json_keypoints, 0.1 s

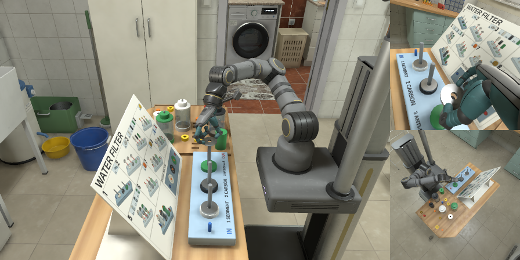R 378 120 143, -26 32 -91, 82 57 -3, 25, tips 13 14 91, 14 65 92, 5 38 53. Base. Camera 408 883 684, 2 -84 -55, -100 -2 0
{"arm": {"points": [408.4, 81.7, 252.0, 359.4, 107.5, 143.2, 396.1, 133.3, 142.1], "thumb": [13.5, 13.8, 91.1], "index": [13.7, 65.0, 91.8], "middle": [5.3, 37.6, 52.9]}, "base": [0.0, 0.0, 0.000]}

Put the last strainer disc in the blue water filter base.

{"arm": {"points": [408.4, 81.1, 245.8, 365.4, 111.0, 136.8, 390.1, 128.4, 136.0], "thumb": [13.7, 18.7, 90.1], "index": [14.3, 59.9, 90.6], "middle": [5.3, 37.6, 52.8]}, "base": [0.0, -0.1, 0.000]}
